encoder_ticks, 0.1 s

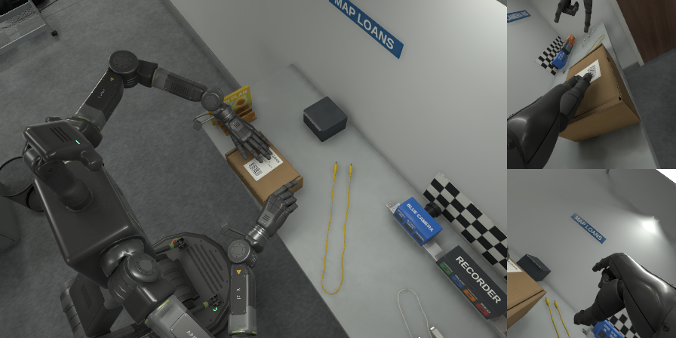R joints 40 74 -58 134 -36 -43 94, 489 -224 171, 83 14 -54, 50 26 83, 60, tips 15 -5 124, 15 98 126, 6 43 74, -10 40 66, -22 39 60. L joints 96 40 -110 92 129 -31 -53, 506 65 42, 6 -19 -98, -21 96 -20, 30, tips 56 -104 74, 27 -144 95, -1 -154 101, -17 -146 97, -40 -122 87. Torso joints 253. Base. Camera 232 -599 1185, 19 45 -87, 82 -56 -10
2501,2895,1390,3577,1638,1563,3120,60,15,-5,124,15,98,126,6,43,74,-10,40,66,-22,39,60,3138,2502,798,3092,3517,1693,1448,30,56,-104,74,27,-144,95,-1,-154,101,-17,-146,97,-40,-122,87,253,0,0,2048

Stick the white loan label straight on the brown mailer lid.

2495,2907,1396,3569,1623,1584,3144,60,15,-4,124,15,98,126,6,43,74,-10,40,65,-21,39,60,3151,2509,773,3115,3495,1682,1468,16,56,-104,74,27,-143,96,8,-139,116,-17,-145,98,-40,-124,84,252,0,0,2048
